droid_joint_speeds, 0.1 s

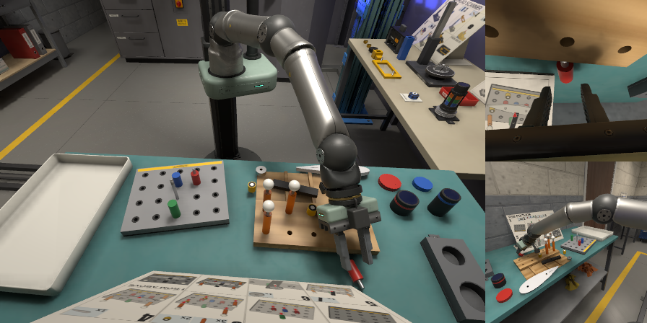R joints -12 74 -18 44 19 20 0, 908 64 49, 71 -2 -71, 3 100 0, 38. Torso joints 504. Base. Camera 1044 -209 538, -69 19 -70, 27 96 -1

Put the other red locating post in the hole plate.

[-0.01, 0.14, -0.04, -0.08, 0.00, -0.05, 0.08, 0.65, 0.000, 0.000, 0.000, 0.00]
